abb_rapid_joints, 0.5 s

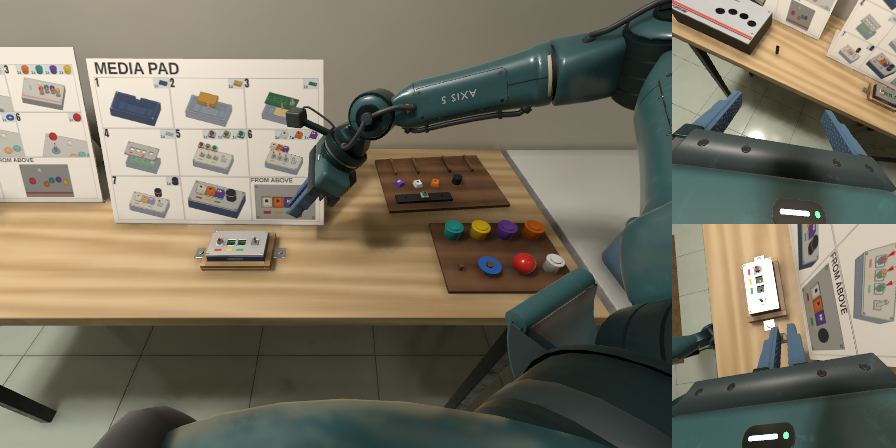R joints 111 56 -126 106 -67 36 -28, 497 -179 85, 27 52 -81, 89 -46 0, 11. L joints -4 56 36 132 -109 84 7, 415 377 208, 74 -19 -64, -25 -97 -1, 110. Torso joints 326. Base. Head -29 45. Camera 100 -39 456, 62 -34 -71, -48 -88 0
T_ROB_R: MoveAbsJ [110.6,55.7,-125.7,106.3,-66.7,35.5,-27.7], vmax, fine, tool0;
T_ROB_R: g_MoveTo 10.6;
T_ROB_L: MoveAbsJ [-4.3,56.0,36.2,132.0,-108.7,84.1,7.4], vmax, fine, tool0;
T_ROB_L: g_MoveTo 110.0;
Set_torso [326.0];
Set_base [0.0,0.0,0.0];
Set_head [-28.9,45.0];

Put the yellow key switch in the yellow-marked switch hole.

T_ROB_R: MoveAbsJ [109.8,34.9,-127.6,101.4,-73.8,25.6,-6.0], vmax, fine, tool0;
T_ROB_R: g_MoveTo 0.0;
T_ROB_L: MoveAbsJ [-4.4,55.8,36.2,132.0,-108.8,84.1,7.3], vmax, fine, tool0;
Set_base [-0.1,0.0,0.0];
